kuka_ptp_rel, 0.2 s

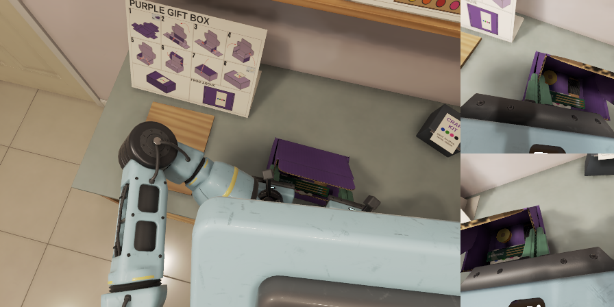R joints 106 29 -118 127 15 -87 117, 477 -106 123, 80 1 -60, -1 -100 -3, 2. L joints 110 23 -121 125 20 -89 123, 475 94 125, 80 2 -60, 6 -100 3, 2. Torso joints 453. Base. Camera 214 151 977, 31 8 -95, 27 -96 0

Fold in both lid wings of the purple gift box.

R: PTP_REL {A1 0.90, A2 0.23, A3 0.68, A4 0.34, A5 2.06, A6 0.48, A7 -0.72}
R: GRIP(0.0)
L: PTP_REL {A1 0.84, A2 0.37, A3 0.86, A4 0.38, A5 1.98, A6 0.52, A7 -0.73}
L: GRIP(0.0)
